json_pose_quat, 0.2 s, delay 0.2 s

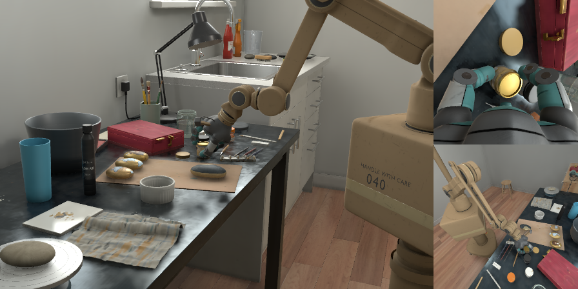R 462 -524 32, 37 -44 -82, -40 -87 29, 44, tips 0 -31 120, 29 17 119, -28 16 119. Camera 1178 903 504, -45 -85 -28, -89 46 3
{"arm": {"position": [0.462, -0.524, 0.032], "rotation": [0.194, 0.939, -0.168, 0.231], "gripper": 0.044, "thumb": [0.000, -0.031, 0.120], "index": [0.029, 0.017, 0.119], "middle": [-0.028, 0.016, 0.119]}}

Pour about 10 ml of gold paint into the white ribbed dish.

{"arm": {"position": [0.462, -0.524, 0.039], "gripper": 0.026, "thumb": [0.000, -0.022, 0.115], "index": [0.020, 0.011, 0.114], "middle": [-0.019, 0.011, 0.115]}}
